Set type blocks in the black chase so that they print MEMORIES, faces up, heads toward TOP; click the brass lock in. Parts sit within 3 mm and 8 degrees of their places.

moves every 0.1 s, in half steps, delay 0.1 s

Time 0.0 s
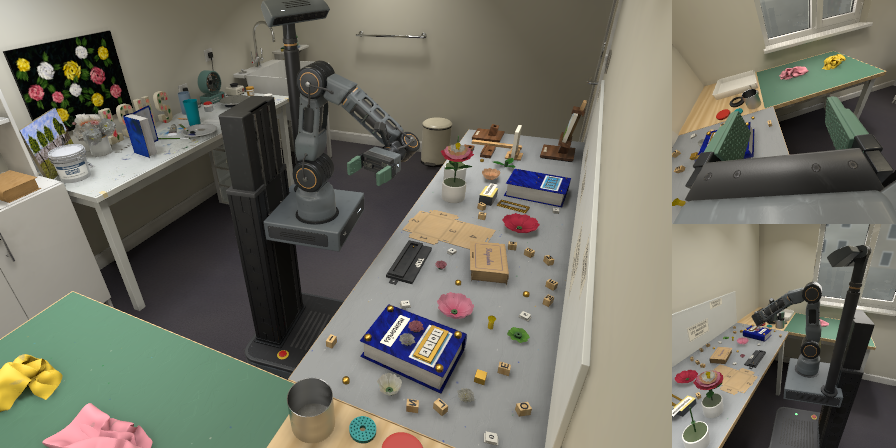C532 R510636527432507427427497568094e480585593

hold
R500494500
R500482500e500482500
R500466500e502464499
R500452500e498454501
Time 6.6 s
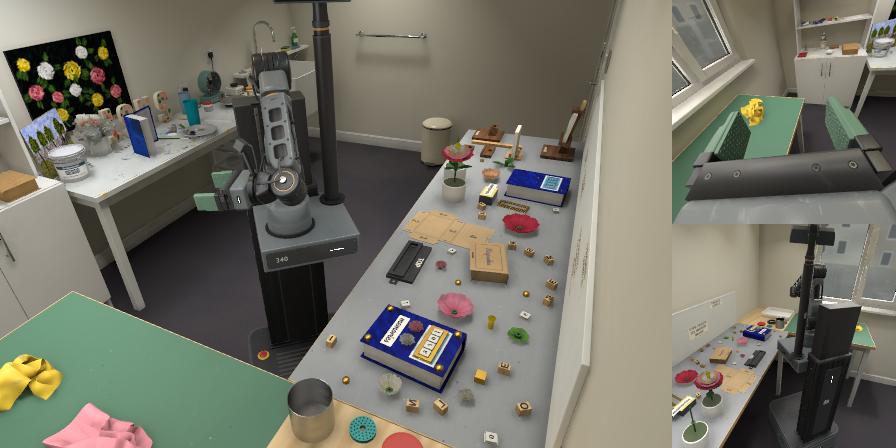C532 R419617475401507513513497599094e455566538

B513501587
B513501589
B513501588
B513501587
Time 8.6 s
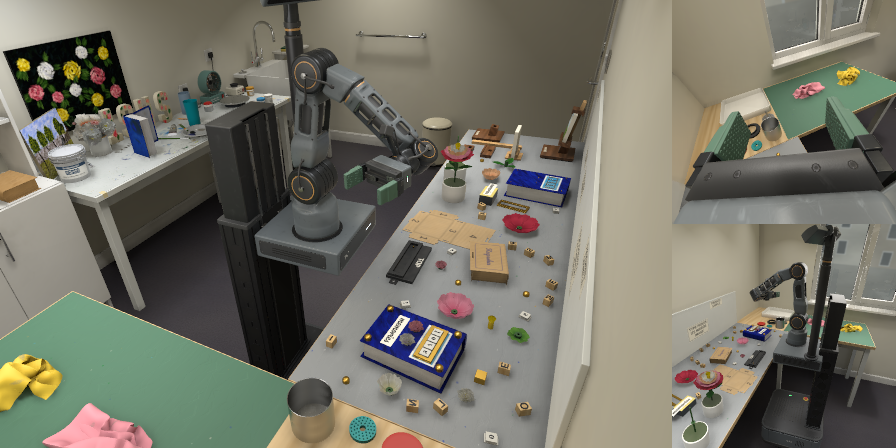C532 R506617468425507434434497575094e482566536

hold
hold
hold
R513508503503490501460
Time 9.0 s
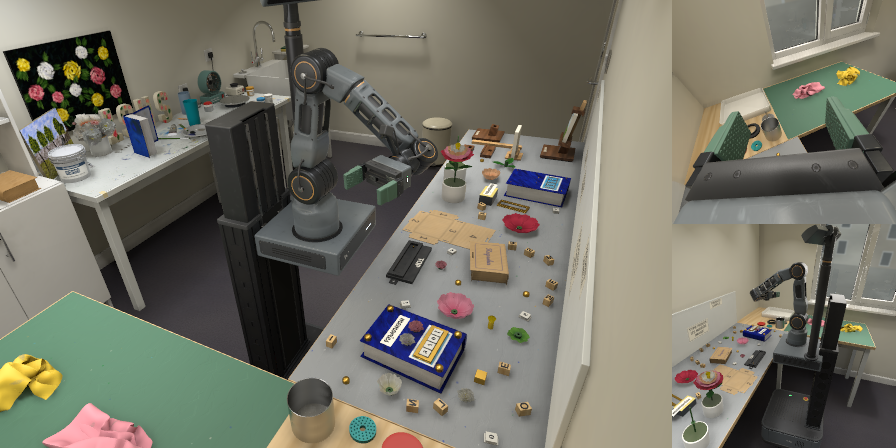C532 R506617468425507434434497575094e482566536

R530516510507478501460
R559532519513460504460
R584546524519442506500
R599556531522436507500
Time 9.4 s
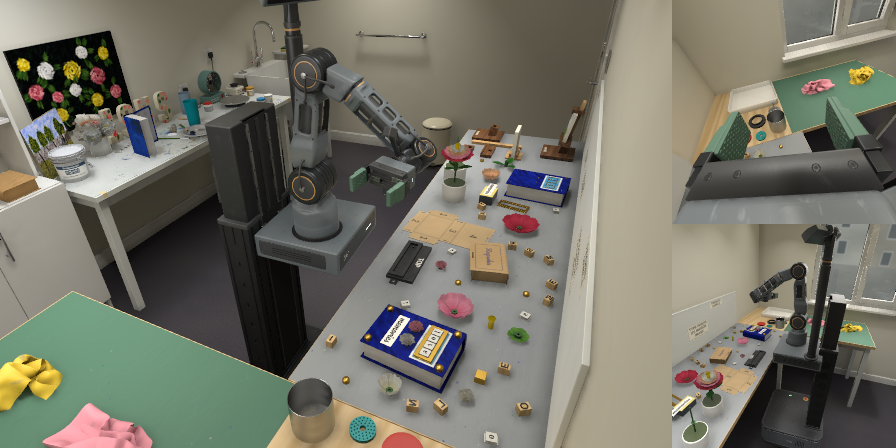C532 R512620469436510424423493563093e482566537

R600556534522436509460
R603556535522440509461
R604554537522442509500
R603554539522446509500
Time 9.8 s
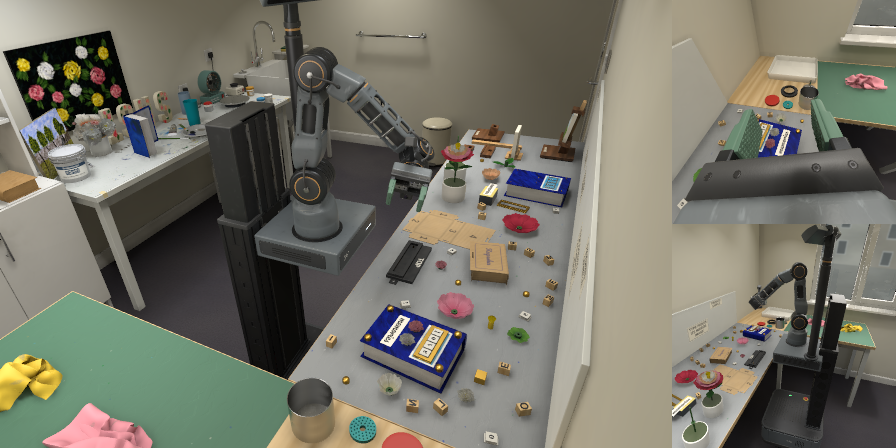C532 R534632476475521405404481521057e484566539

R601554540521448510500
R604552541520450508500
R605552543520452508500
R601550543521454510500
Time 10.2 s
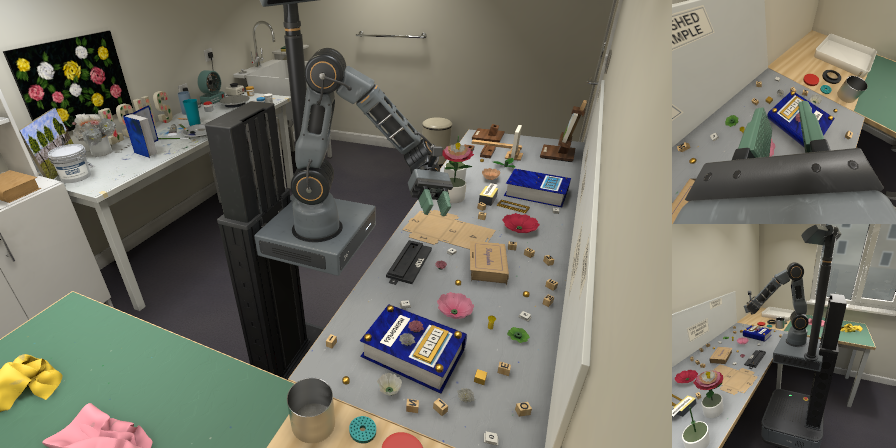C532 R556644484510535407405475481036e490567539

R601548543521454510500
R603548544520456508500
R603548544519458506500
R601548545519458506500
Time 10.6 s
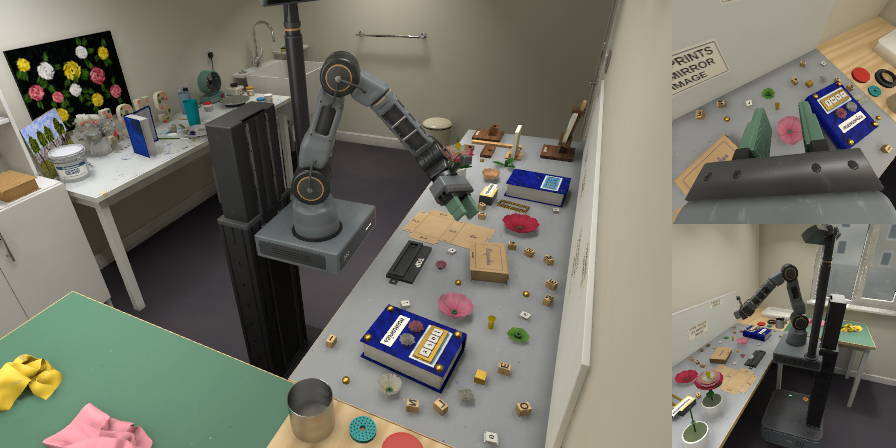C532 R577654493535550420418474448036e500570539

R600548546519458506500
R600548546517460507500
R599548544516460505500
R597550545516460505500
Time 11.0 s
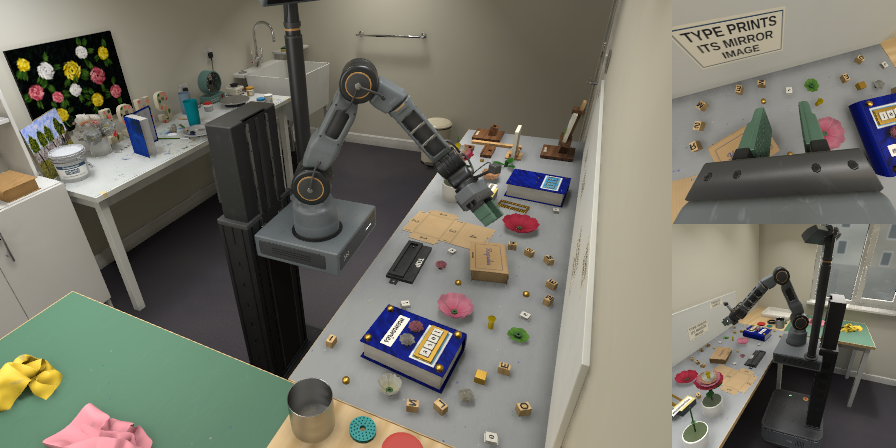C532 R599664502553561441438479424036e512575538

R594550544514460506500
R592554543513462504500
R592558543513462503500
R591560541513462503500
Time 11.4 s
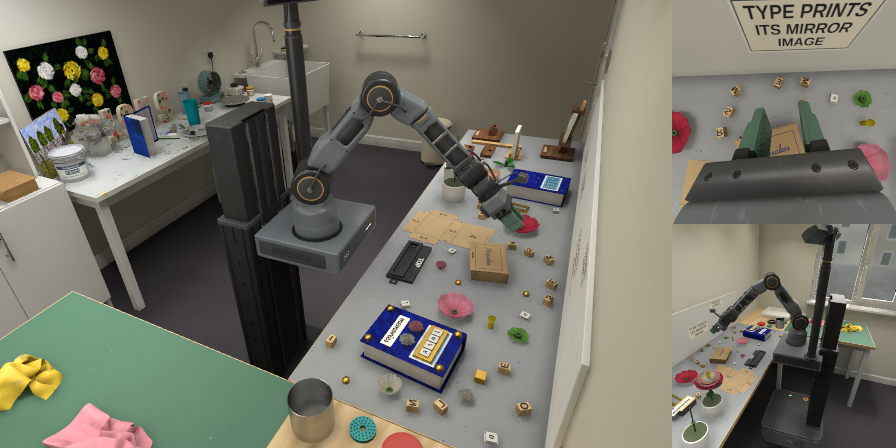C532 R619676511564569465463487408036e525584536

R588560540512462501500
R586564541511464499500
R583566541509466500500
R580568538508466498500
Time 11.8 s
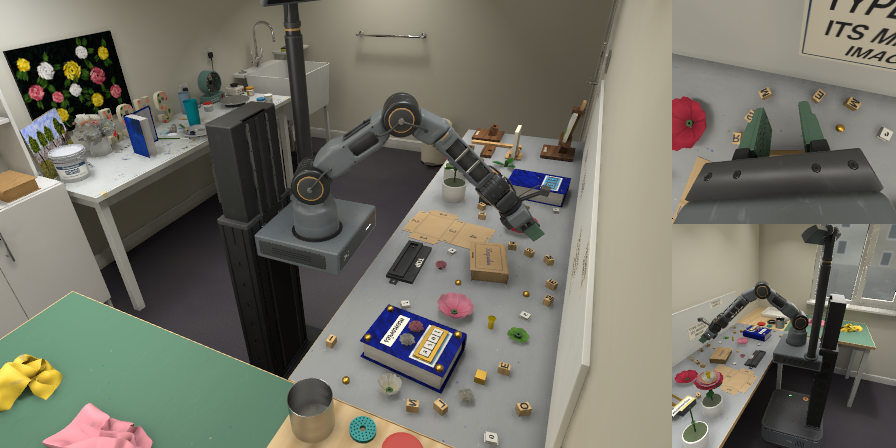C532 R637689520569572489490495401036e538599534

R573562533507468496500
R560552525505474493500
R548540518504482494500
R530526511502488495500
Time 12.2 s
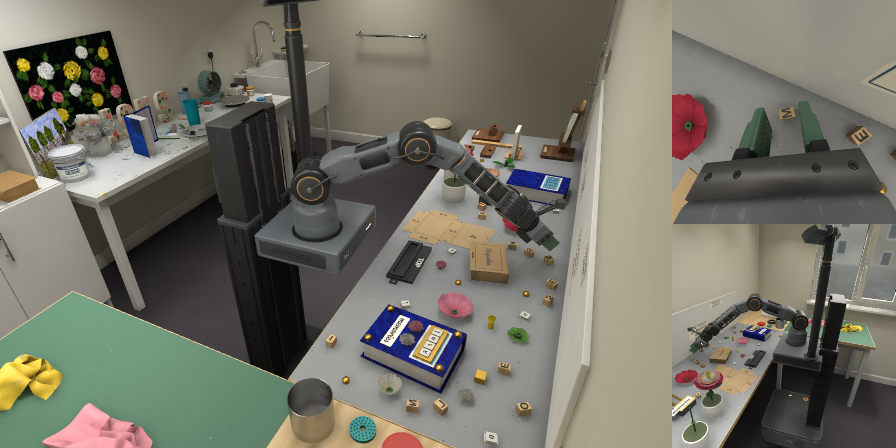C532 R652703527571570508512499401036e548618532

R519516506501492497500
hold
R503502496
hold
